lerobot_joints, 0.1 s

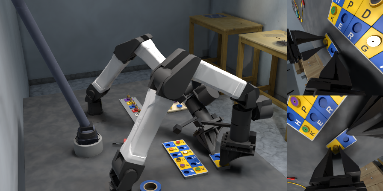R joints 7 29 91 61 90 41, 404 -227 23, -2 0 -100, 55 83 -1, 25. L joints 46 40 91 2 75 73, 394 -168 20, 29 -68 -67, -22 63 -74, 0. Camera -50 -1077 659, 21 89 -39, 97 -25 -3
{"right_j1.pos": 7.1, "right_j2.pos": 28.6, "right_j3.pos": 91.3, "right_j4.pos": 61.2, "right_j5.pos": 89.7, "right_j6.pos": 40.7, "right_grip.pos": 33, "left_j1.pos": 45.9, "left_j2.pos": 40.5, "left_j3.pos": 91.5, "left_j4.pos": 1.9, "left_j5.pos": 74.6, "left_j6.pos": 72.7, "left_grip.pos": 0}

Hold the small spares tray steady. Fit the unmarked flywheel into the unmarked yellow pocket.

{"right_j1.pos": 7.2, "right_j2.pos": 28.7, "right_j3.pos": 90.2, "right_j4.pos": 62.0, "right_j5.pos": 89.7, "right_j6.pos": 40.7, "right_grip.pos": 39, "left_j1.pos": 45.9, "left_j2.pos": 40.5, "left_j3.pos": 91.4, "left_j4.pos": 2.0, "left_j5.pos": 74.6, "left_j6.pos": 72.7, "left_grip.pos": 0}
